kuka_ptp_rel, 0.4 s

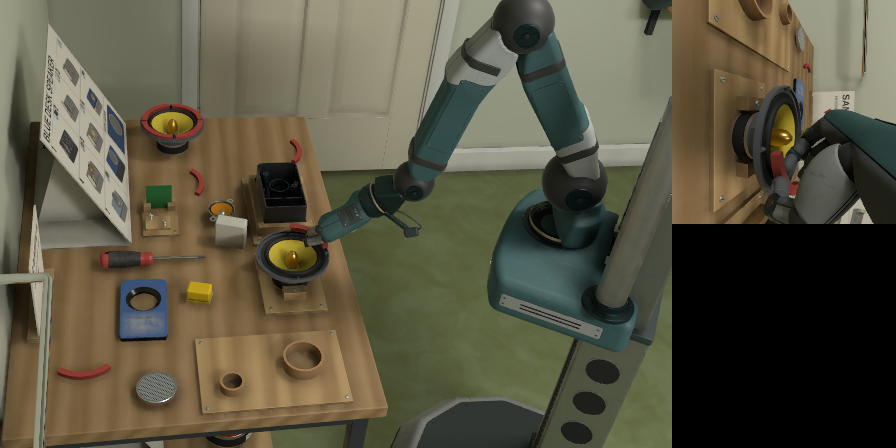R joints -21 22 144 -37 -55, 485 141 83, 55 -32 -77, 48 88 -2, 1, tips 17 35 106, 18 58 108, 6 44 68. Torso joints 613. Base. Camera 38 1463 1278, 23 -74 -64, -92 -38 10

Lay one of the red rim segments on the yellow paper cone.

PTP_REL {A1 -0.02, A2 2.64, A3 0.28, A4 -4.22, A5 0.24}
GRIP(0.4)
